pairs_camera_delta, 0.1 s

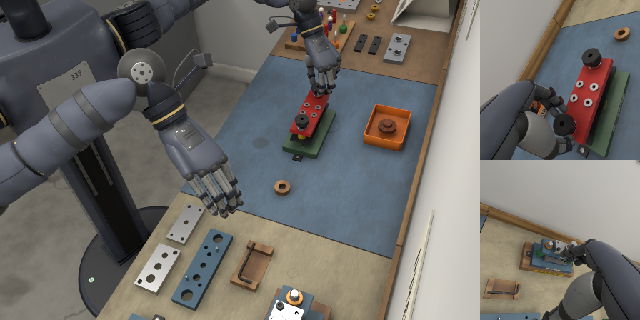R -47 41 780, 10 66 74, 68 50 -54, 96, tips 15 -12 123, 21 106 124, 4 106 125, -13 107 122, -28 104 102. L 210 -200 1221, 10 66 75, -43 -65 63, 35, tips 15 -22 125, 24 -71 126, 6 -72 126, -10 -41 66, -22 -39 60. Camera 915, -10 -66 -74

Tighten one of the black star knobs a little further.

R: position x=+0 y=+0 z=+0 | L: position x=+1 y=+2 z=+3 rotation rx=-0.1 ry=+0.0 rz=+0.1 grip=-17 thumb thumb_x=+1 thumb_y=-7 thumb_z=-1 index index_x=-1 index_y=+4 index_z=-1 middle middle_x=+0 middle_y=+5 middle_z=-1 ring ring_x=+0 ring_y=+0 ring_z=-1 little little_x=+0 little_y=+0 little_z=+0
